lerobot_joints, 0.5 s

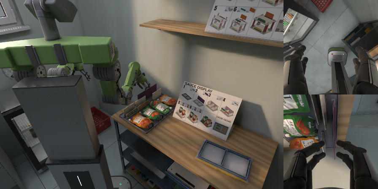R joints 14 5 35 74 130 113 81, 590 -382 158, 29 -30 -91, 71 71 -1, 30, tips 18 -23 147, 18 23 147, -18 23 147, -18 -23 147. L joints -3 20 69 20 127 139 -141, 614 174 254, 0 0 -100, 0 -100 0, 126, tips 18 74 147, 18 -74 147, -18 -74 147, -18 74 147. Torso joints 804. Base. Camera -720 -389 931, 84 3 -54, 0 -100 -5
{"right_j1.pos": 14.3, "right_j2.pos": 5.0, "right_j3.pos": 35.0, "right_j4.pos": 74.1, "right_j5.pos": 130.5, "right_j6.pos": 112.5, "right_j7.pos": 80.9, "right_grip.pos": 24, "right_thumb_x.pos": 18.4, "right_thumb_y.pos": -23.2, "right_thumb_z.pos": 146.5, "right_index_x.pos": 18.4, "right_index_y.pos": 23.1, "right_index_z.pos": 146.6, "right_middle_x.pos": -18.4, "right_middle_y.pos": 23.1, "right_middle_z.pos": 146.6, "right_ring_x.pos": -18.4, "right_ring_y.pos": -23.0, "right_ring_z.pos": 146.6, "left_j1.pos": -2.7, "left_j2.pos": 20.3, "left_j3.pos": 68.7, "left_j4.pos": 19.5, "left_j5.pos": 126.7, "left_j6.pos": 139.2, "left_j7.pos": -140.7, "left_grip.pos": 100, "left_thumb_x.pos": 18.4, "left_thumb_y.pos": 74.0, "left_thumb_z.pos": 146.6, "left_index_x.pos": 18.4, "left_index_y.pos": -74.1, "left_index_z.pos": 146.5, "left_middle_x.pos": -18.4, "left_middle_y.pos": -74.1, "left_middle_z.pos": 146.5, "left_ring_x.pos": -18.4, "left_ring_y.pos": 74.1, "left_ring_z.pos": 146.5, "t1.pos": 804.2, "forward.pos": 0.0, "left.pos": 0.0, "turn_left.pos": 0.0}

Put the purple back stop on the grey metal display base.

{"right_j1.pos": 14.4, "right_j2.pos": 5.0, "right_j3.pos": 35.0, "right_j4.pos": 74.1, "right_j5.pos": 130.6, "right_j6.pos": 112.5, "right_j7.pos": 80.9, "right_grip.pos": 24, "right_thumb_x.pos": 18.4, "right_thumb_y.pos": -23.3, "right_thumb_z.pos": 147.1, "right_index_x.pos": 18.4, "right_index_y.pos": 23.4, "right_index_z.pos": 146.7, "right_middle_x.pos": -18.4, "right_middle_y.pos": 23.4, "right_middle_z.pos": 146.7, "right_ring_x.pos": -18.4, "right_ring_y.pos": -23.4, "right_ring_z.pos": 146.7, "left_j1.pos": -2.7, "left_j2.pos": 20.3, "left_j3.pos": 68.7, "left_j4.pos": 19.5, "left_j5.pos": 126.7, "left_j6.pos": 139.1, "left_j7.pos": -140.6, "left_grip.pos": 100, "left_thumb_x.pos": 18.4, "left_thumb_y.pos": 74.0, "left_thumb_z.pos": 146.6, "left_index_x.pos": 18.4, "left_index_y.pos": -74.1, "left_index_z.pos": 146.5, "left_middle_x.pos": -18.4, "left_middle_y.pos": -74.1, "left_middle_z.pos": 146.5, "left_ring_x.pos": -18.4, "left_ring_y.pos": 74.1, "left_ring_z.pos": 146.5, "t1.pos": 804.2, "forward.pos": 16.1, "left.pos": 8.2, "turn_left.pos": 1.0}
